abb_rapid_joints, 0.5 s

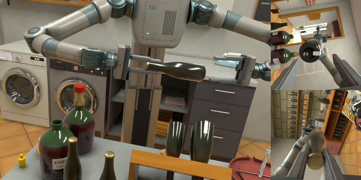R joints 42 59 -57 116 -34 40 7, 492 -94 477, 1 100 -8, 0 -8 -100, 34. L joints 63 68 -88 112 -1 47 -25, 485 162 477, 0 -100 0, 0 0 100, 85. Torso joints 924. Base. Camera 1408 -347 744, -91 18 -37, 15 98 9
T_ROB_R: MoveAbsJ [41.6,58.8,-56.7,116.4,-33.8,39.7,7.2], vmax, fine, tool0;
T_ROB_R: g_MoveTo 33.7;
T_ROB_L: MoveAbsJ [62.5,68.5,-88.0,111.6,-1.3,46.7,-25.0], vmax, fine, tool0;
T_ROB_L: g_MoveTo 84.7;
Set_torso [924.4];
Set_base [0.0,0.0,0.0];

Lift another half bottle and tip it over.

T_ROB_R: MoveAbsJ [35.5,55.6,-52.7,116.2,-28.4,39.5,0.5], vmax, fine, tool0;
T_ROB_R: g_MoveTo 23.6;
T_ROB_L: MoveAbsJ [62.4,68.5,-88.0,111.7,-1.2,46.7,-25.1], vmax, fine, tool0;
Set_base [0.1,0.0,0.0];
